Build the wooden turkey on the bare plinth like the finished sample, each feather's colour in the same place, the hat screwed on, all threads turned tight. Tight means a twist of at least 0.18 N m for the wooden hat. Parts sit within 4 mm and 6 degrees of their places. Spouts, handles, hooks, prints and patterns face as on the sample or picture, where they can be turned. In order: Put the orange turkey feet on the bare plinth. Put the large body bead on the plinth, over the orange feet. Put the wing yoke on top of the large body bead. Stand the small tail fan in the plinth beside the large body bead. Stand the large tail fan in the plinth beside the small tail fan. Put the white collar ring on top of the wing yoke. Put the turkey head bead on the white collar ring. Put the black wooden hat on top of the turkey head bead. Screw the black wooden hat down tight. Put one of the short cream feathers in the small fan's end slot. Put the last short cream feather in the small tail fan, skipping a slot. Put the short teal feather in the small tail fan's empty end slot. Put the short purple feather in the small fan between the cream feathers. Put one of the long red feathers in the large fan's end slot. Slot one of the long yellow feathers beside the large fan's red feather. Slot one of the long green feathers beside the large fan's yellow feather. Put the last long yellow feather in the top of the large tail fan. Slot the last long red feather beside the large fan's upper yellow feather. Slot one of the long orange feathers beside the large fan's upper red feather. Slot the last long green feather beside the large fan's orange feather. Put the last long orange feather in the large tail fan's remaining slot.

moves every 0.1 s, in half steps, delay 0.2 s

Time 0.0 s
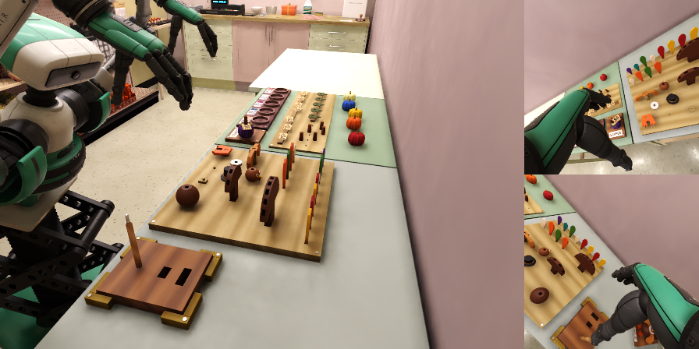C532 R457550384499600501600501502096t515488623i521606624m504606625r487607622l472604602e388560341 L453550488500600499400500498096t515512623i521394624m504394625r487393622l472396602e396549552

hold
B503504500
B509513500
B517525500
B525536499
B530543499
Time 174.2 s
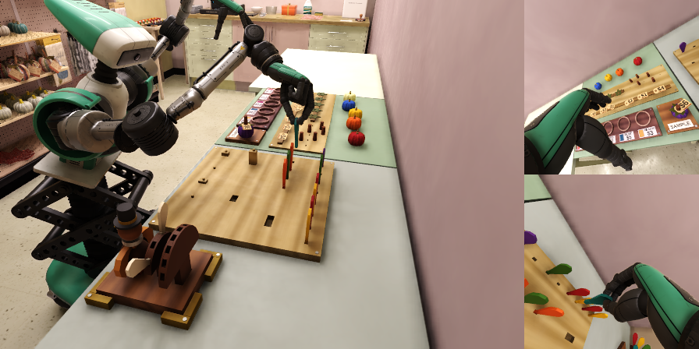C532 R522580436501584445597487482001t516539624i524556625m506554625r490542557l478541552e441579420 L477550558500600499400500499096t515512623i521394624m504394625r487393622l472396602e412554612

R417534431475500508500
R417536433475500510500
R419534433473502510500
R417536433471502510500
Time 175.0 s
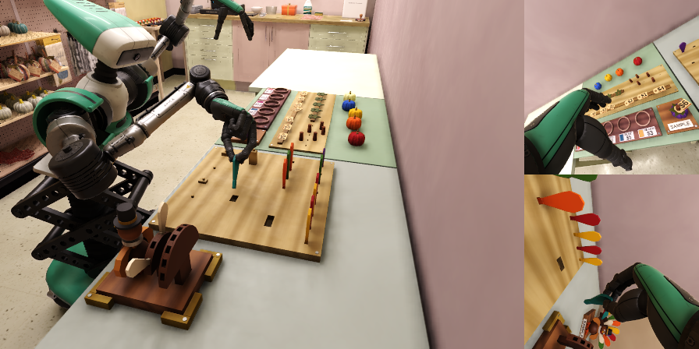C532 R487591406494556417599491487001t516539624i524556625m506554625r490542556l478541551e415588390 L477550558500600499400500499096t515512623i521394624m504394625r487393622l472396602e412554612

R423534436465500511500
R429532440467500511500
R444526449475500508500t500515495r499501500l500501500
R463522461484500505500
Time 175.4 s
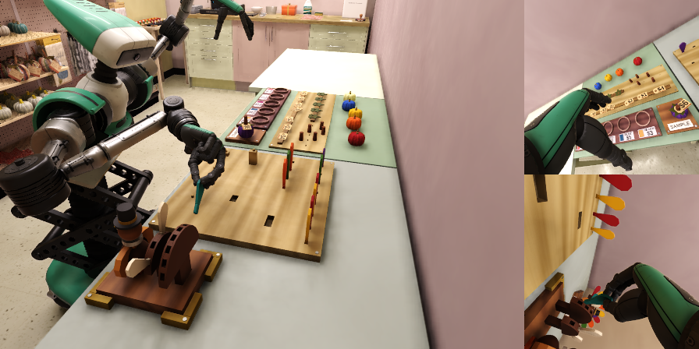C532 R470597392492532405599496490001t516539624i524556625m506554625r490542556l478541551e394591381 L477550558500600499400500499096t515512623i521394624m504394625r487393622l472396602e412554612

R480516474
R491510483498502502500
R499504492
hold
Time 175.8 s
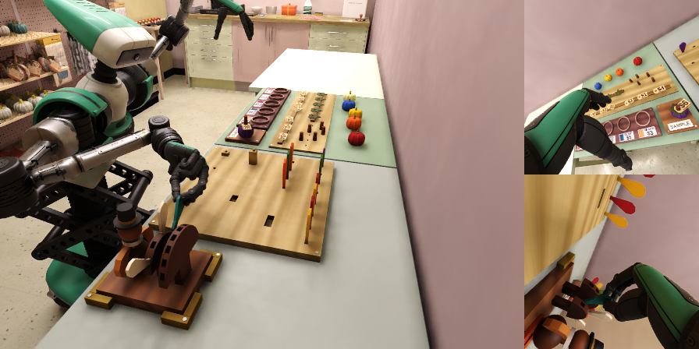C532 R463601384491521403600498491001t516539624i524556625m506554625r490543556l478542551e380592379 L477550558500600499400500499096t515512623i521394624m504394625r487393622l472396602e412554612

R500500500
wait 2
R500498500500500502500
R502496502500504504500
R504496500501508508500
R504498498501508510500
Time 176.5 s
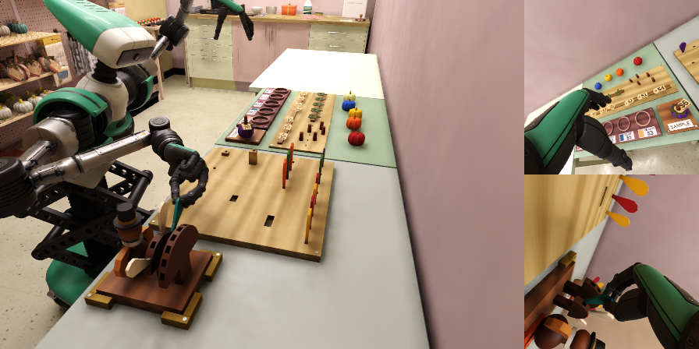C532 R463601383490521403599499490001t516539624i524556625m506554625r490543556l478542551e379592379 L477550558500600499400500499096t515512623i521394624m504394625r487393622l472396602e412554612

R500502494499506508500
R498502494
R498502496
hold
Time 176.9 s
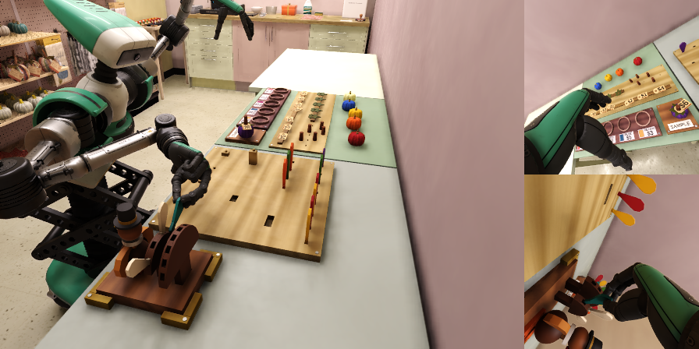C532 R463601383484521403599505485001t516539624i524556625m506554625r490543556l478542551e383592379 L477550558500600499400500499096t515512623i521394624m504394625r487393622l472396602e412554612

hold
hold
R500498500
hold
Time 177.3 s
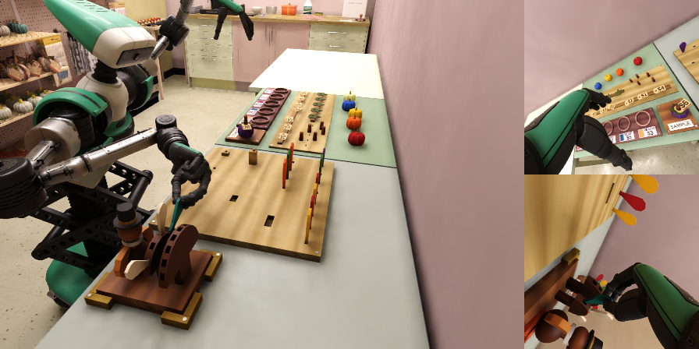C532 R463601383484520403599505485001t515539624i524556625m506554625r490543556l478542551e383592380 L477550558500600499400500499096t515512623i521394624m504394625r487393622l472396602e412554612

R500496502
R500494504502500502500
R500496504504502502500
R498500500506502502500
R498502496
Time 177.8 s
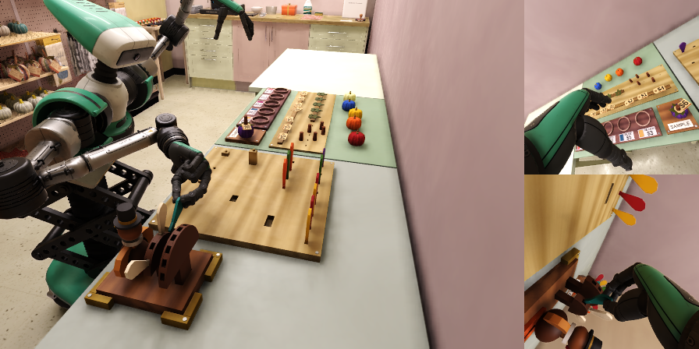C532 R463601383484521404599506485001t515539624i524556625m506554625r490543556l478542551e384592380 L477550558500600499400500499096t515512623i521394624m504394625r487393622l472396602e412554612

R498502494
R498502496
hold
hold
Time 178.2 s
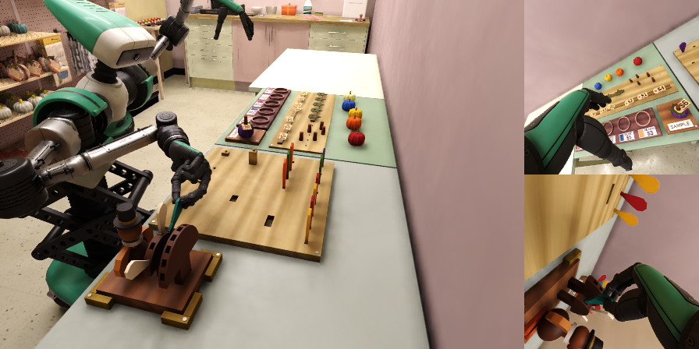C532 R463601383483523404598507484001t515539624i524556625m506554625r490543556l478542551e384592380 L477550558500600499400500499096t515512623i521394624m504394625r487393622l472396602e412554612

R498500498
R498502494
R497502490
R497504488
R497506488
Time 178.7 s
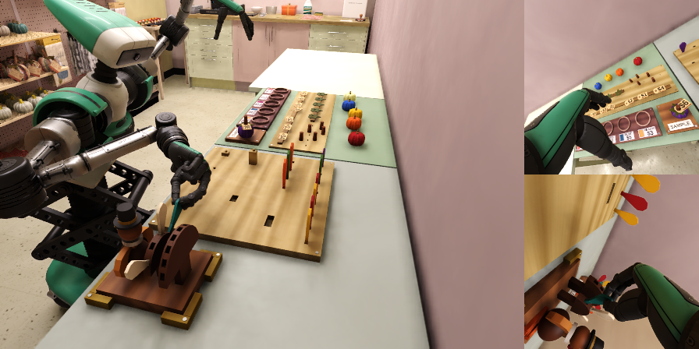C532 R463601382483523404598507484001t515539624i524556625m506554625r490543556l478542551e383592379 L477550558500600499400500499096t515512623i521394624m504394625r487393622l472396602e412554612

R497508486502502500500
R495508486
R495508488
R497508490500500500500
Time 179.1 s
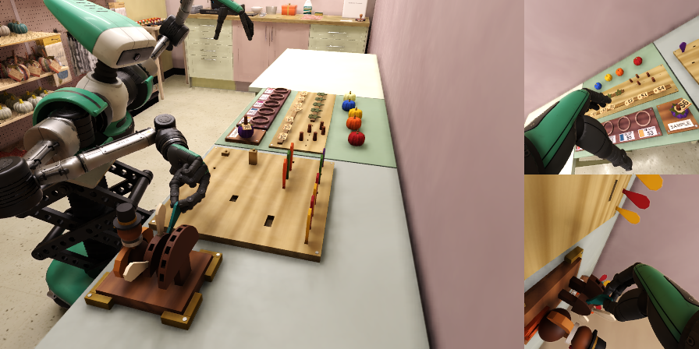C532 R463602380482523404598507484001t515539624i524556625m506554625r490543556l478542551e381592379 L477550558500600499400500499096t515512623i521394624m504394625r487393622l472396602e412554612

hold
hold
hold
R498502496
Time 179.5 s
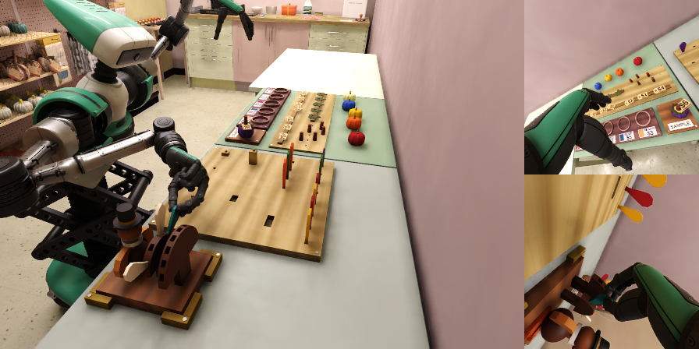C532 R462603379482523404598507483001t515539624i524556625m506554625r490543556l478542551e380592379 L477550558500600499400500499096t515512623i521394624m504394625r487393622l472396602e412554612

hold
R498500494504500498500
R498496494508500499500
R498494494510500499500
R498492494512500499500t500512496i499495498m499494497
R498494496t500504499i500498500m500498499
R500496496504502498500t500499500i500501500m500501500
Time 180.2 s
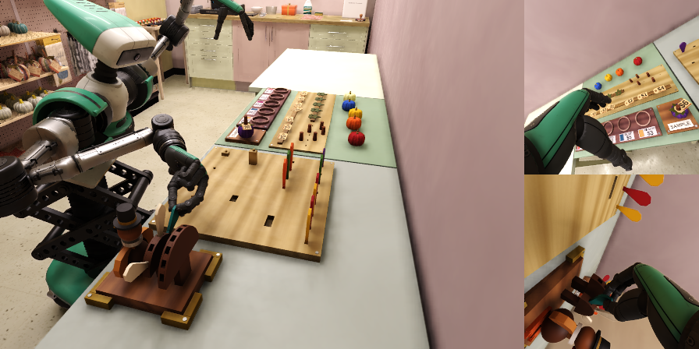C532 R462602378483528405598507484001t515539624i524556625m506554625r490543556l478542551e379592379 L477550558500600499400500499096t515512623i521394624m504394625r487393622l472396602e412554612

R500498498t500499500i500501500
R500498500502500500500t500498500i500502500m500502500
Rt500498500i500503500m500502500
R500498502t500495500i500505500m500506500r500499501l500499501
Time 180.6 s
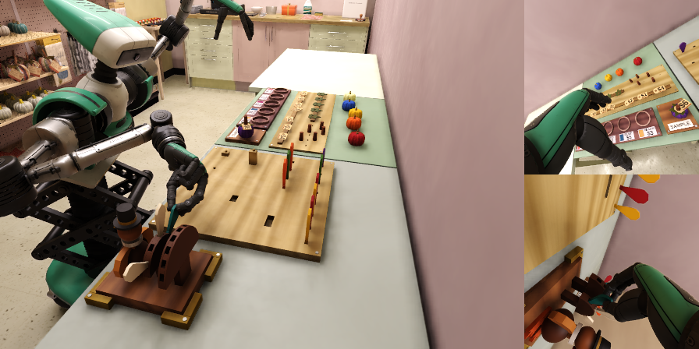C532 R462602378482532407598507483004t515537625i524557625m506556626r490543556l478542551e379592379 L477550558500600499400500499096t515512623i521394624m504394625r487393622l472396602e412554612

R501494508i500503500r500498504l500500503
R507488519r500499503l500499504
R519482536506500498500r500499507l501497504
R534480551512502497500t500499500i499501500m500501500l501498504
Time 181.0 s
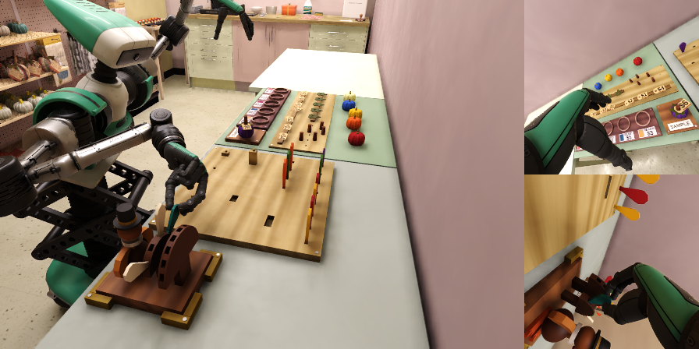C532 R462601379482532407598507484013t515533625i524561625m506561625r490542558l478541552e379591379 L477550558500600499400500499096t515512623i521394624m504394625r487393622l472396602e412554612

R555484565523502492500
R570490574531504490500r500500502e600482524
R578492576535504489500i500501500r500500502l501500502e600480534
R580490577535504489500e591486537
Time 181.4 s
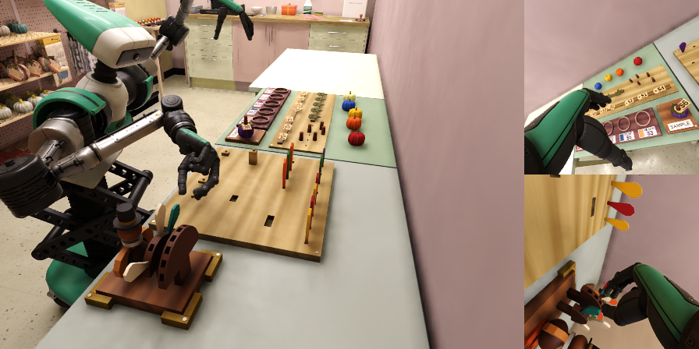C532 R469598389482541411598506483016t515531625i524562625m506562626r490540564l478539557e393591381 L477550558500600499400500499096t515512623i521394624m504394625r487393622l472396602e412554612

R580496577537502489500e585492543
R580496577537502489500e575490544
R580496575537502487500
R578494574535502487500
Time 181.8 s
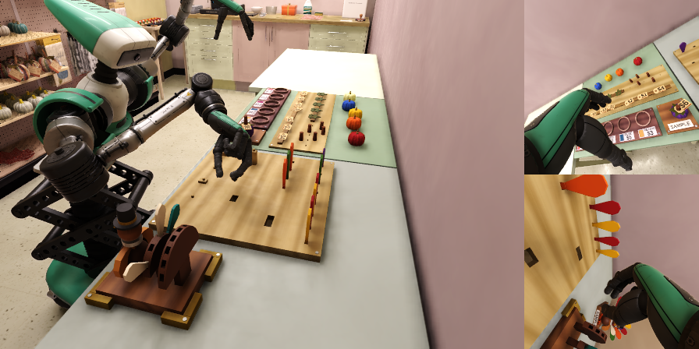C532 R487598406483565425598503481016t515531625i524563625m506563626r490540566l479539559e413588389 L477550558500600499400500499096t515512623i521394624m504394625r487393622l472396602e412554612

R578496574535502487500
R578496574537502487500
R580496575537502487500
R580498573535504487500e546494558
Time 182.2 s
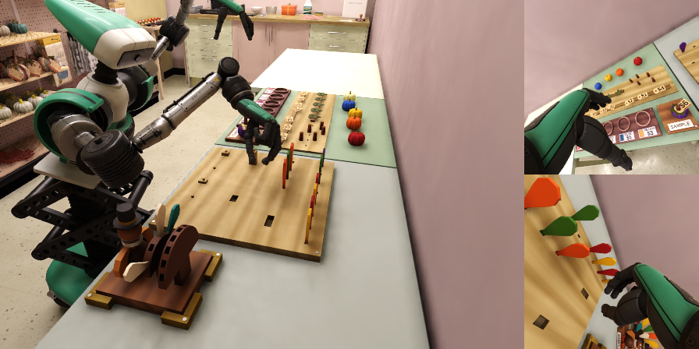C532 R504598423488583446598501479016t515531625i524563625m506563626r490541566l479539559e428586401 L477550558500600499400500499096t515512623i521394624m504394625r487393622l472396602e412554612

R578500573535504487500e540494557
R578500573537502487500
R579510571537502487500
R579520571535502487500
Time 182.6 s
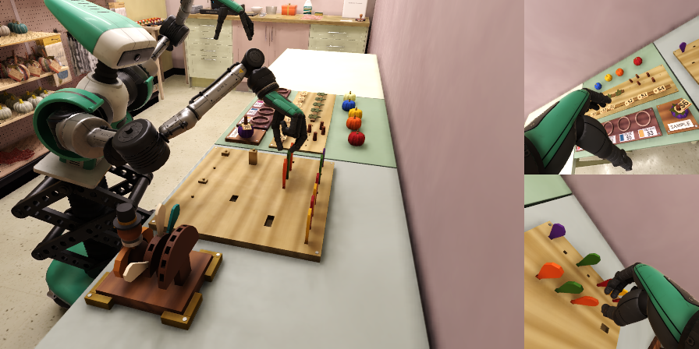C532 R521598440494595471597499476016t515531625i524563625m506563626r490541566l479539559e438585413 L477550558500600499400500499096t515512623i521394624m504394625r487393622l472396602e412554612

R577526568535504487500
R575528566535504487500
R566530557531502488500
R552528546525502490500
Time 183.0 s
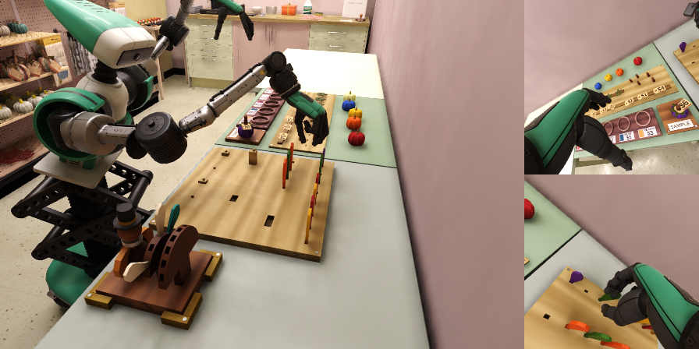C532 R538602457501600497596498473017t515531625i524563625m506563626r490540566l479539559e445587427 L477550558500600499400500499096t515512623i521394624m504394625r487393622l472396602e412554612

R532524527515502491500
R513520509
hold
hold
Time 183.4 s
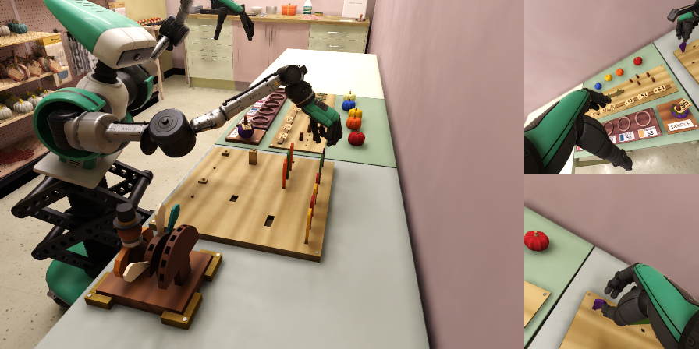C532 R549608468507599515596498471017t515531625i524563625m506563626r490540566l479539559e448589437 L477550558500600499400500499096t515512623i521394624m504394625r487393622l472396602e412554612

hold
hold
R500514498
R498528498
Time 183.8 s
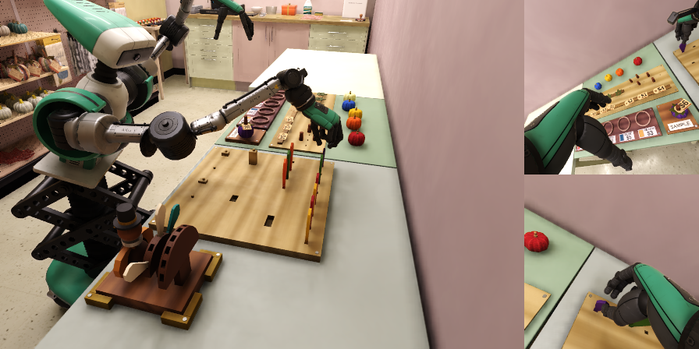C532 R550609468508598516596497471017t515531625i524563625m506563626r490540566l479539559e448590436 L477550558500600499400500499096t515512623i521394624m504394625r487393622l472396602e412554612

R498536498
R500530498t500504500i500498500m500497500
R500520500502500500500t500506500i500495500m500494500e499506490
R500508500t500506500
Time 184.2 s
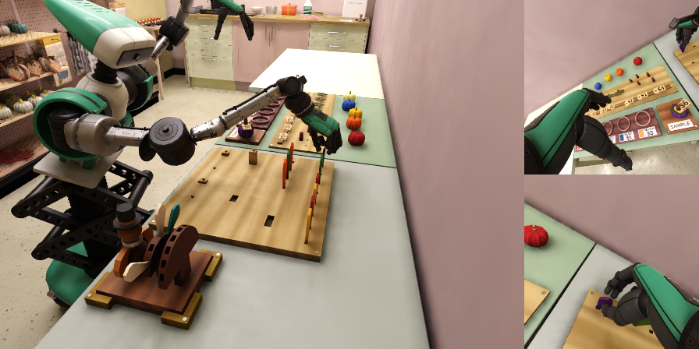C532 R550615467508598515596497471016t515531625i524563625m506563626r490540566l479539559e447593435 L477550558500600499400500499096t515512623i521394624m504394625r487393622l472396602e412554612

Rt500506500i500495500m500494500
Rt500505500i500495500m500494500
Ri500495500m500494500
Rt500504499i500499500m500498499
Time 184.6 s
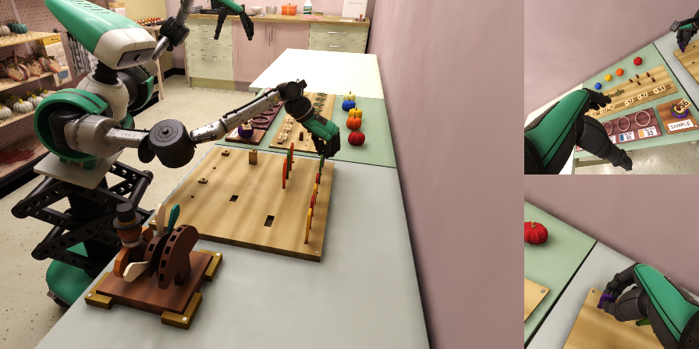C532 R550617467508598516596497471004t515538625i524558626m506556626r490540566l479539559e447594433 L477550558500600499400500499096t515512623i521394624m504394625r487393622l472396602e412554612

R498498500t501511496i499497498m500496497r500500499l500500499
R498494500t501518493i499495497m499494495r500500497l500500497
R500482500t502520492i498492496m499491495l501500497
R498468498t501518493i498492497r500500497
